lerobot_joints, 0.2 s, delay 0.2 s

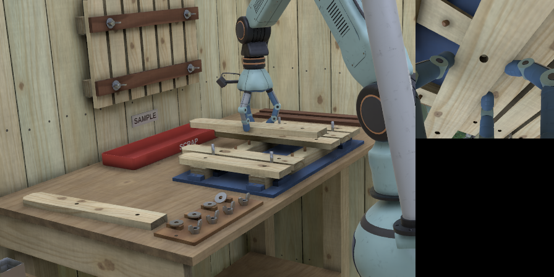R joints 36 18 99 9 54 58, 385 -272 99, 0 2 -100, -15 -99 -2, 60, tips 0 -47 147, 26 20 145, -27 20 145. Torso joints 167. Base. Camera -271 1234 467, 46 -86 -24, -89 -46 -6
{"j1.pos": 35.5, "j2.pos": 18.5, "j3.pos": 99.3, "j4.pos": 9.2, "j5.pos": 54.2, "j6.pos": 57.9, "grip.pos": 42, "thumb_x.pos": 0.0, "thumb_y.pos": -47.3, "thumb_z.pos": 146.8, "index_x.pos": 26.4, "index_y.pos": 19.9, "index_z.pos": 145.0, "middle_x.pos": -26.8, "middle_y.pos": 20.1, "middle_z.pos": 144.7, "t1.pos": 167.1, "forward.pos": 0.0, "left.pos": 0.0, "turn_left.pos": 0.0}

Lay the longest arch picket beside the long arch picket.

{"j1.pos": 35.7, "j2.pos": 20.3, "j3.pos": 100.7, "j4.pos": 8.8, "j5.pos": 50.8, "j6.pos": 57.4, "grip.pos": 31, "thumb_x.pos": 0.0, "thumb_y.pos": -28.4, "thumb_z.pos": 143.4, "index_x.pos": 19.4, "index_y.pos": 10.9, "index_z.pos": 142.0, "middle_x.pos": -19.8, "middle_y.pos": 11.1, "middle_z.pos": 141.7, "t1.pos": 167.1, "forward.pos": 0.0, "left.pos": -0.2, "turn_left.pos": 0.0}
